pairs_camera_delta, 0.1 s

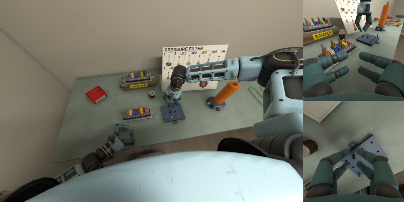R 124 0 647, 0 53 85, 87 42 -26, 15, tips 19 -16 131, 19 15 131, -19 15 131, -19 -16 131. L -108 149 550, 63 -52 57, 76 55 -34, 20, tips 19 18 109, 19 -18 109, -19 -18 109, -19 18 109. Base. Head -11 58. Camera 621, 0 -53 -85

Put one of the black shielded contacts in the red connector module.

R: position x=+2 y=+5 z=+8 rotation rx=+0.1 ry=+0.2 rz=-0.1 grip=-1 thumb thumb_x=+0 thumb_y=+0 thumb_z=+0 index index_x=+0 index_y=+0 index_z=-1 middle middle_x=+0 middle_y=+0 middle_z=+0 ring ring_x=+0 ring_y=+0 ring_z=+0 | L: position x=+0 y=+0 z=+0 rotation rx=+0.0 ry=+0.0 rz=+0.0 grip=-1 thumb thumb_x=+0 thumb_y=+0 thumb_z=+0 index index_x=+0 index_y=+0 index_z=+0 middle middle_x=+0 middle_y=+0 middle_z=+0 ring ring_x=+0 ring_y=+0 ring_z=+0 | base forward=+0 left=+0 turn_left=+0.0
